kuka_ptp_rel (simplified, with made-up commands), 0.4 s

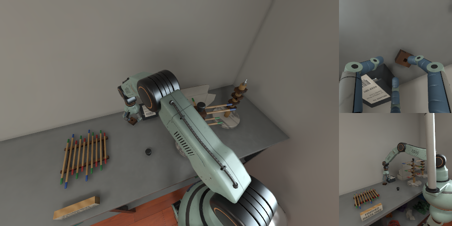R joints -18 56 68 -1 46 -11, 620 204 83, 8 4 -100, 87 49 9, 62, tips 0 -39 147, 34 19 147, -34 19 147. Torso joints 319. Base. Head -22 50. Camera 40 181 766, 59 -24 -77, -38 -93 0

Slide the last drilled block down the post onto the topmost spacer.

PTP_REL {A1 -0.03, A2 3.56, A3 -3.05, A4 1.24, A5 -0.34, A6 -3.14}
GRIP(61.4)
